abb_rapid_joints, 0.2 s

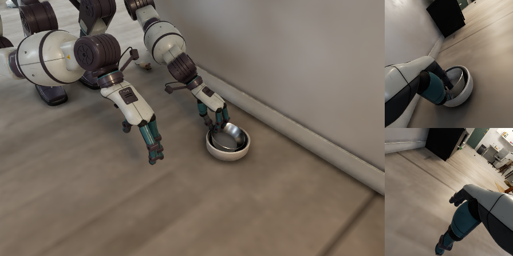R joints 57 12 -21 105 0 -75 24, 789 -106 258, 0 0 -100, 100 0 0, 119, tips 21 -14 152, 30 130 154, 6 130 155. L joints 42 15 -16 93 -22 -47 50, 728 246 75, 17 6 -98, -94 -30 -18, 1, tips 21 -46 153, 30 -67 154, 5 -68 154. Torso joints 25. Camera 1333 -416 827, -56 51 -65, 66 75 2
T_ROB_R: MoveAbsJ [57.4,12.2,-21.5,105.1,0.5,-75.4,24.4], vmax, fine, tool0;
T_ROB_R: g_MoveTo 119.0;
T_ROB_R: Set_thumb [21.3,-13.6,151.9];
T_ROB_R: Set_index [29.9,129.6,153.6];
T_ROB_R: Set_middle [5.7,130.3,154.5];
T_ROB_L: MoveAbsJ [41.7,15.3,-15.7,92.9,-22.1,-46.6,50.0], vmax, fine, tool0;
T_ROB_L: g_MoveTo 1.2;
T_ROB_L: Set_thumb [21.1,-45.9,153.0];
T_ROB_L: Set_index [29.9,-67.2,154.3];
T_ROB_L: Set_middle [5.4,-67.6,154.5];
Set_torso [25.3];

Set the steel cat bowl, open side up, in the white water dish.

T_ROB_R: Set_thumb [21.2,-13.5,151.9];
T_ROB_L: MoveAbsJ [41.7,15.3,-15.7,93.1,-21.9,-46.8,49.9], vmax, fine, tool0;
T_ROB_L: g_MoveTo 0.9;
T_ROB_L: Set_thumb [21.4,-47.2,152.4];
T_ROB_L: Set_index [30.4,-67.9,154.2];
T_ROB_L: Set_middle [5.4,-68.5,154.4];
